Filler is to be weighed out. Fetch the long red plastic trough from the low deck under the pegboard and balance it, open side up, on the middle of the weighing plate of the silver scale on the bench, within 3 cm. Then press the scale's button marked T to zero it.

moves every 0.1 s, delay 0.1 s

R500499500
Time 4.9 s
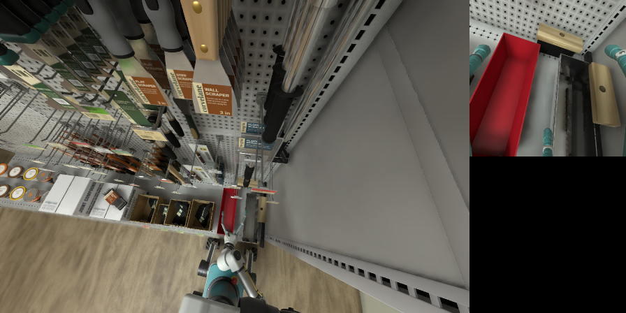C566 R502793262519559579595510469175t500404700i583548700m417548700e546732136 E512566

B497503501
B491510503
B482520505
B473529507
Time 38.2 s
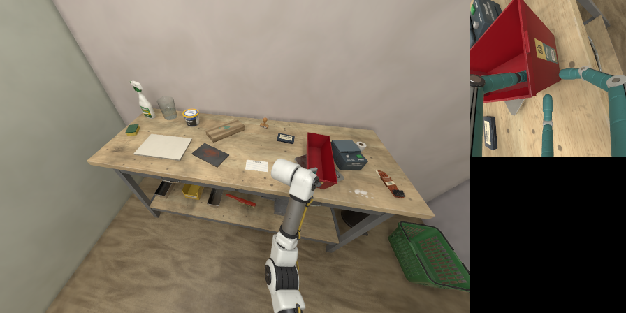C545 R587654361562569537434571476039t500474700i523513699m478513699e540670271 E505545

R493484496t500501500
R490475495
R486466494e498476504
R484459492e498470504
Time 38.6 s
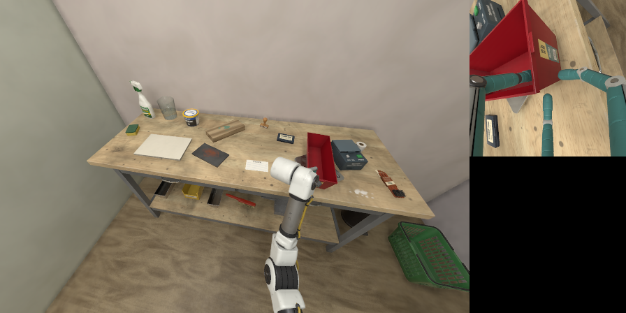C545 R586649360562569537434571476036t500476700i521512699m479512700e539666271 E505545

R488456492500498500500e500469503
R496455493500494499500e505470503
R512462495500488499500e509480502
R531475499499482499500e513492501
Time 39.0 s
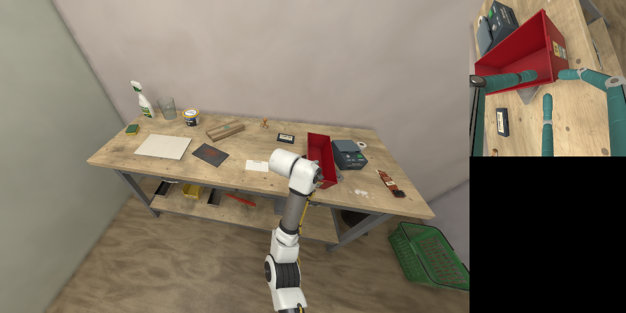C545 R583636358561569539435572474036t500476700i521512699m479512700e540657272 E505545

R546487502499478498500t500505500i496498500m504498500e516501501
R555493503499476498500e516502500
R558496504499475497500t500505500i496498500m504498500e516499500
R559497504499474497500t500505500i496498500m504497500e516492501
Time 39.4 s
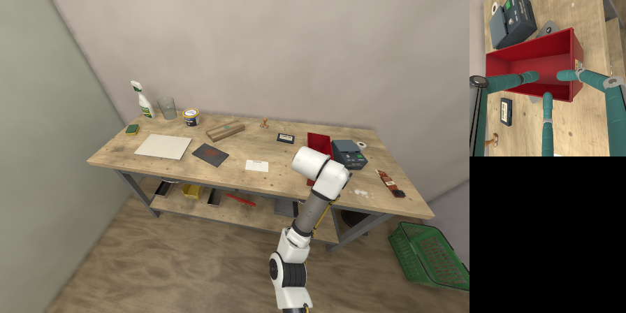C545 R596632360551569551444572459028t500480700i518510699m482510699e544657272 E505545

R559498505499474497500t500505500i496498500m504497500e517485501
R560498505499474498500t500505500i496498500m504498500e521477500
R560499505499474498500t500505500i496498500m505498500e528471499
R559498505499474497500t500505500i496498500m504498500e538467496
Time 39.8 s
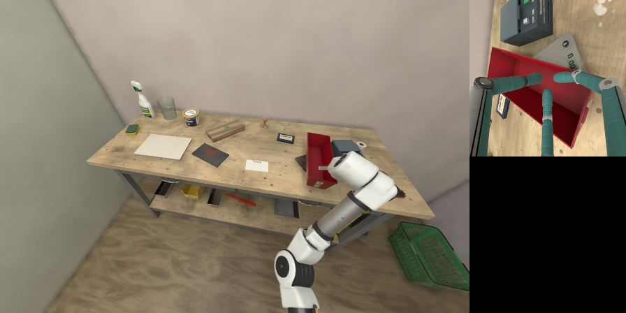C545 R614631362536570562459572444016t500487700i513508699m487507699e550650272 E505545

R556502507499474497500t500505500i496498500m504497500e544467493
R553508509499474497500t500505500i496498500m504497500e552471490
R543518510499475498500t500505500i496498500m504498500e549479489
R530530512500478498500t500505500i496497500m505498500e538490492
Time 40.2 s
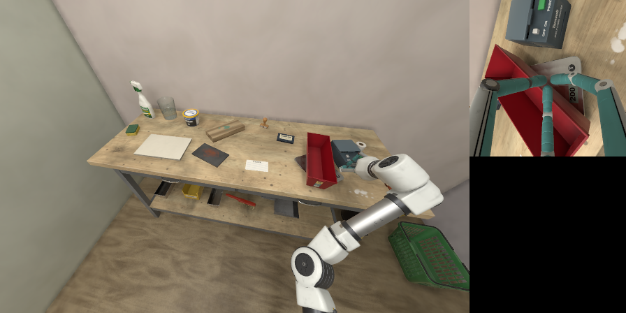C545 R631633366519570569478571433004t500494700i508505699m492504700e564641270 E505545

R516538513500482498500i496497500m505498500
R505541513500485498500i496497500m504497500
R500538511500489498500t500504498i496497498m504497498e510512499
R498530508500492499500t500507497i494496497m507495496e505508500
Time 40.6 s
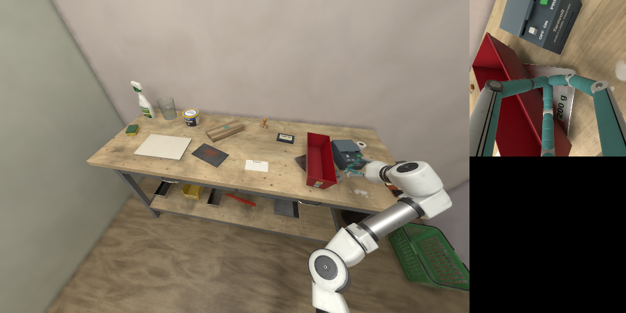C545 R635645370506570571493571430000t500495700i506504700m494504701e569642269 E505545

R497519504i494496497e502503500
Rt500506498e502501500
R498503500
hold
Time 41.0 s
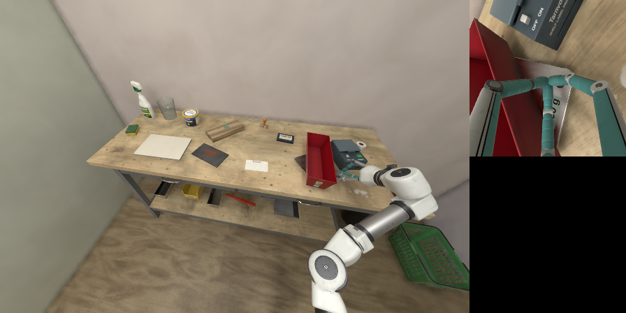C545 R635652372503570571497571430000t500496700i505504700m495503700e568643270 E505545

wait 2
Rm506496498
R499500499
R498503500t500505498
R497508502
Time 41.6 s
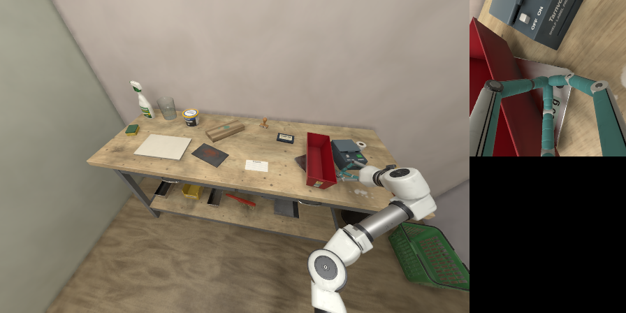C545 R635653372503570571497571430000t500496700i505504700m495504700e568643269 E505545

R496513504499500500500i495497498m506496497
R495516505
R496517503
R497516501
